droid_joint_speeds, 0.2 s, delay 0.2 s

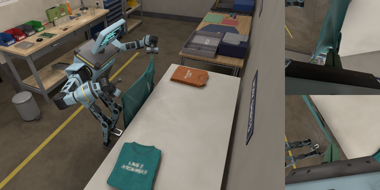R joints 129 74 -85 115 -63 72 -30, 459 -269 1076, 20 56 -81, 95 -32 2, 2. L joints 80 68 -27 113 112 -82 -30, 460 282 1080, 22 -66 -71, 95 31 1, 2. Torso joints 403. Base. Camera 1122 -1196 2013, -36 68 -64, 90 44 -3

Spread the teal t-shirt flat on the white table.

[0.00, 0.00, 0.00, 0.00, 0.00, 0.00, 0.00, 1.00, 0.00, 0.00, 0.00, 0.00, 0.00, 0.00, 0.00, 1.00, 0.000, 0.216, 0.000, -0.01]
